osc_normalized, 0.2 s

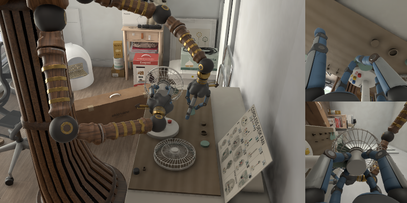R 524 -9 1057, 0 100 0, 71 0 71, 50, tips 0 -34 178, 35 0 178, 1 36 177, -34 1 177. L 704 144 887, -16 11 -98, 93 -32 -19, 6, tips 0 13 177, 124 0 174, -1 -13 178, -116 0 176. Base. Camera 623 -1470 1886, -9 85 -52, 99 10 0

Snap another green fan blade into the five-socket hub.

[-0.001, 0.008, 0.001, 0.000, 0.000, 0.000, 0.64, 0.000, 0.000, 0.000, 0.000, 0.000, 0.000, 0.000, 0.000, 0.000, 0.000, 0.000, 0.000, -0.082, 0.107, 0.115, -0.251, -0.009, 0.216, 1.00, 0.000, 0.000, 0.000, 0.000, 0.000, 0.000, 0.000, 0.000, 0.000, 0.000, 0.000, 0.000, 0.000, 0.000, 0.000]
